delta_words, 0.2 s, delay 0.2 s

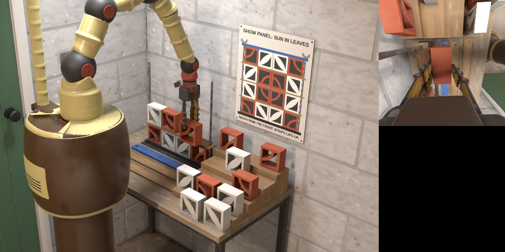R 10 1000 2233, 1 100 -1, -69 0 -72, 48. Base. Camera 1255, 0 41 91, 100 -1 0

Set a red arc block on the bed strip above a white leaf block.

R left 14 up 11 away 95 tipaway 0 close 11 B500500500
